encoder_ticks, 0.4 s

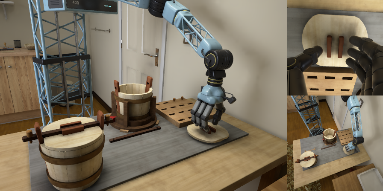R joints -35 103 -62 58 86 60 86, 857 122 67, 0 0 -100, -36 -93 0, 58, tips 0 -42 176, 30 39 178, 0 39 178, -30 39 178. Torso joints 865. Base. Camera 1130 -683 471, -59 73 -34, 77 63 3
1646,3217,1343,2705,3028,2726,3031,58,0,-42,176,30,39,178,0,39,178,-30,39,178,865,0,0,2048

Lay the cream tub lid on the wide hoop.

1657,3232,1350,2678,3024,2714,3044,58,0,-42,176,30,39,178,0,39,178,-30,40,178,865,0,0,2048
